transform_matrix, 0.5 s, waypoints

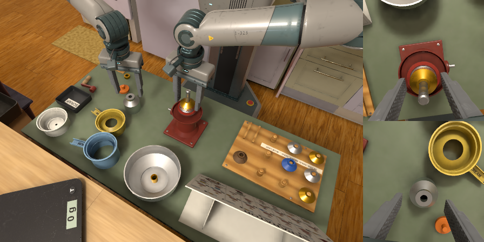R 562 -172 92, 0 0 -100, 35 -94 0, 76. L 540 60 149, 0 0 -100, 0 -100 0, 63. Base. Camera 970 275 716, -51 -28 -82, -50 87 2
right matrix: 0.937 0.349 0.000 0.562 0.349 -0.937 0.003 -0.172 0.001 -0.002 -1.000 0.092; gripper: 0.076
left matrix: 1.000 0.002 0.001 0.540 0.002 -1.000 -0.003 0.060 0.001 0.003 -1.000 0.149; gripper: 0.063
base: 0.000 0.000 0.000

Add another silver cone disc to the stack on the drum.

right matrix: 0.937 0.349 0.001 0.562 0.349 -0.937 0.003 -0.172 0.002 -0.003 -1.000 0.092
left matrix: 1.000 0.004 0.000 0.532 0.004 -1.000 -0.002 0.089 0.000 0.002 -1.000 0.220
